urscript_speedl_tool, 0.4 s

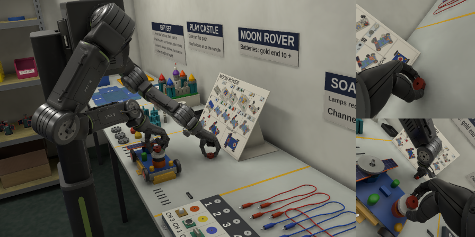R -128 531 1133, 0 100 0, 86 0 50, 35, tips 12 15 104, 20 63 105, 5 63 105, -8 34 55, -18 33 50. L 73 634 1250, 0 100 0, -100 0 -2, 23, tips 12 -22 104, 20 -59 105, 5 -57 105, -8 -34 52, -17 -33 47. Base. Camera 1451, -3 35 94, 100 9 0

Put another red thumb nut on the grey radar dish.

speedl(in_tool([0.000, 0.000, 0.000, 0.00, 0.00, 0.00]), a=5) # right
rq_move(143) # right
set_thumb([0.000, 0.000, 0.000]) # right
set_index([0.000, 0.000, 0.000]) # right
set_middle([0.000, 0.000, 0.000]) # right
set_ring([0.000, 0.000, 0.000]) # right
set_little([0.000, 0.000, 0.000]) # right
speedl(in_tool([0.000, 0.006, -0.157, 0.00, 0.00, 0.00]), a=5) # left
rq_move(229) # left
set_thumb([0.001, -0.008, -0.003]) # left
set_index([0.001, 0.002, -0.002]) # left
set_middle([0.000, 0.003, -0.002]) # left
set_ring([0.000, 0.000, -0.006]) # left
set_little([-0.002, 0.000, -0.005]) # left
set_base([0.000, 0.000, 0.000])
